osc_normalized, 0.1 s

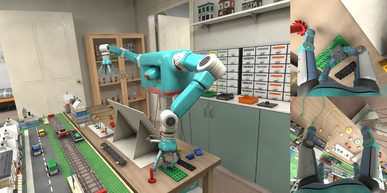R 332 -397 1153, 0 1 -100, 0 100 1, 126, tips 0 -73 123, 72 0 123, 0 72 123, -72 0 123. L 359 528 786, 8 -2 -100, 14 -99 3, 25, tips 0 21 121, 75 0 122, 0 -18 120, -77 0 121. Base. Camera 750 1146 1269, -43 -88 -22, -89 46 -8

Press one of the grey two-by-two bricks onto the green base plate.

[0.000, 0.000, 0.000, 0.000, 0.000, 0.000, -1.00, 0.000, 0.000, 0.000, 0.000, 0.000, 0.000, 0.000, 0.000, 0.000, 0.000, 0.000, 0.000, 0.010, 0.023, -0.002, 0.000, 0.000, 0.000, 0.84, 0.000, 0.000, 0.000, 0.000, 0.000, 0.000, 0.000, 0.000, 0.000, 0.000, 0.000, 0.000, 0.000, 0.000, 0.000]
